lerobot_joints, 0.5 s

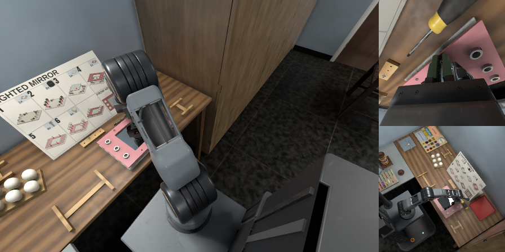R joints 21 39 93 1 49 14, 529 -174 834, 0 1 -100, -57 -82 -1, 7. Torso joints 435. Base. Head -55 53. Camera -17 105 1454, 35 -50 -80, -82 -57 0
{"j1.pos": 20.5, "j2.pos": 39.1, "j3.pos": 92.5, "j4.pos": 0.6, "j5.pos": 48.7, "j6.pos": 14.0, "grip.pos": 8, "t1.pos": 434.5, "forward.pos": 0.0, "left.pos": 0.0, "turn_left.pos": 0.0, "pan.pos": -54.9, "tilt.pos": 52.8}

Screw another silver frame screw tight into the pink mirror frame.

{"j1.pos": 20.5, "j2.pos": 39.1, "j3.pos": 92.7, "j4.pos": 0.5, "j5.pos": 48.6, "j6.pos": 83.3, "grip.pos": 0, "t1.pos": 434.5, "forward.pos": 0.0, "left.pos": 0.0, "turn_left.pos": 0.0, "pan.pos": -54.8, "tilt.pos": 52.8}
